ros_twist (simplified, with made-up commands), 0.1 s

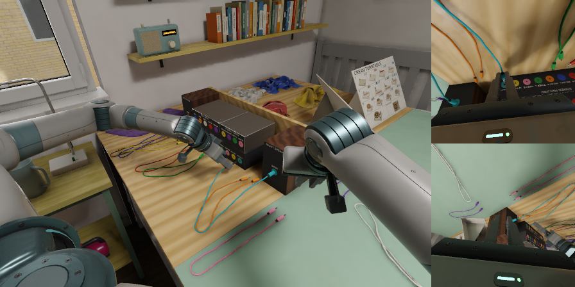R 559 -351 201, 53 20 -82, -35 94 1, 21. L 699 -36 44, 53 -19 -82, 34 94 0, 12. Base. Camera 89 -425 595, 69 49 -53, 55 -83 -7

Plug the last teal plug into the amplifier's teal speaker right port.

right_twist: {linear: {x: 0.000, y: 0.000, z: 0.000}, angular: {x: 0.00, y: 0.00, z: 0.00}}
right_gripper: {position: 0.021}
left_twist: {linear: {x: 0.003, y: -0.002, z: 0.002}, angular: {x: 0.00, y: 0.00, z: 0.00}}
left_gripper: {position: 0.000}
cmd_vel: {linear: {x: 0.000, y: 0.000}, angular: {z: 0.00}}
